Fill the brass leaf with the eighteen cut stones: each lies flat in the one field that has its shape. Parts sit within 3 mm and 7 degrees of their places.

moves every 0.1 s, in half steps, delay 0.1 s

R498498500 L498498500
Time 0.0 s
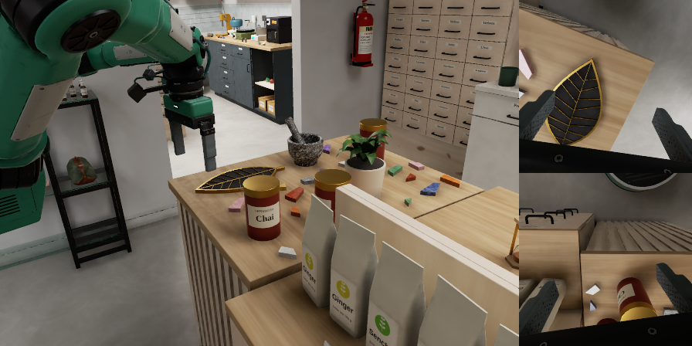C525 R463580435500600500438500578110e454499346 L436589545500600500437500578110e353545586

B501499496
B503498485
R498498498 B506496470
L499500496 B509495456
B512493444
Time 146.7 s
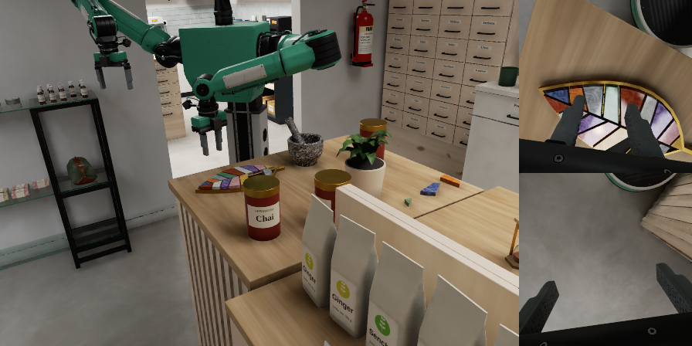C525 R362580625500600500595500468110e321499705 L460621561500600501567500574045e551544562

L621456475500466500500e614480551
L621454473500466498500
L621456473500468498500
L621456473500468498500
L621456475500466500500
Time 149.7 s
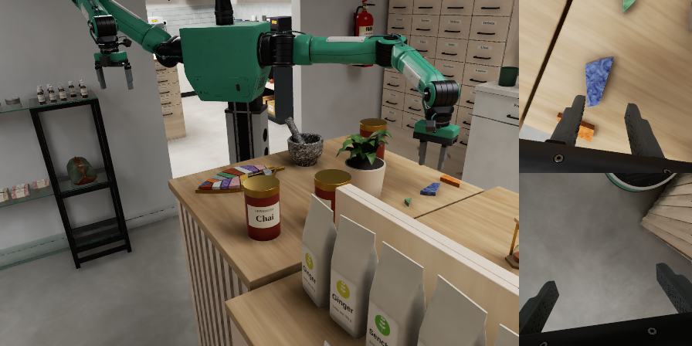C525 R362580625500600500595500468110e321499704 L622633523499600500426499568045e611557613

L516554499
L504526501
hold
hold
L498496502500498500500
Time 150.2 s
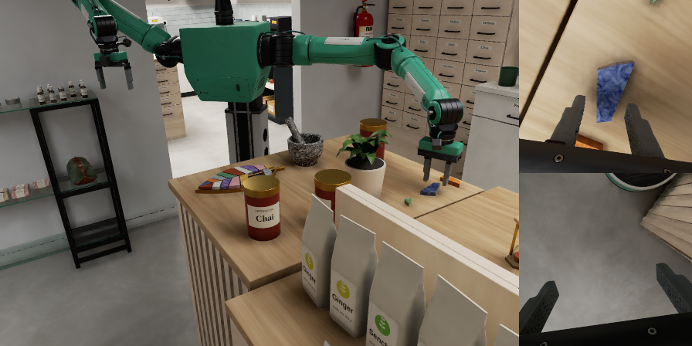C525 R362580625500600500595500468110e321499704 L625641523500600500425500566045e610557610

hold
hold
hold
hold
L496494503
L494494503
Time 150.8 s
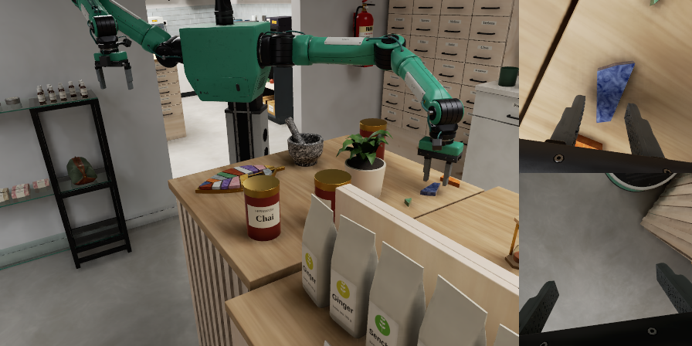C525 R362580625500600500595500468110e321499704 L624641523500600500424499565045e610557610

hold
hold
hold
L496510501
L494522501
L494520501
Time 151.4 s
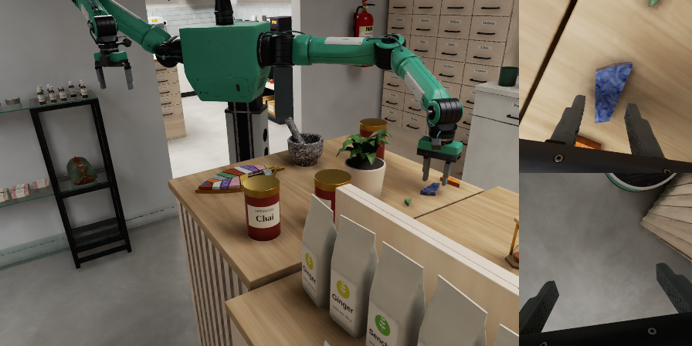C525 R362580625500600500595500468110e321499704 L624643522500600500424499565045e609557609

L498510500
hold
hold
hold
L498498502498500500460
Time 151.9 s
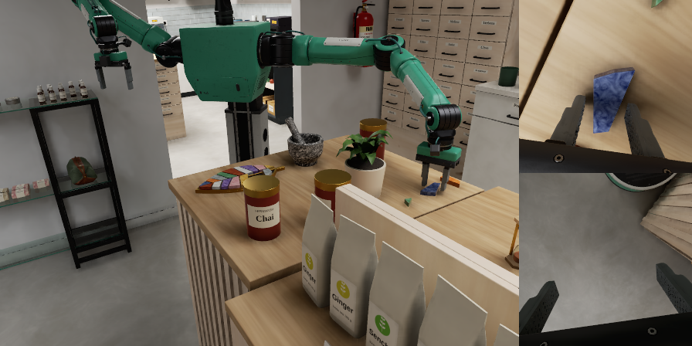C525 R362580625500600500595500468110e321499704 L623645522500600500424499565045e609558608

L498498502498500500460
L498496502500500500460
L498496502500500500490
L498496502500500500490
L499496504500500498490
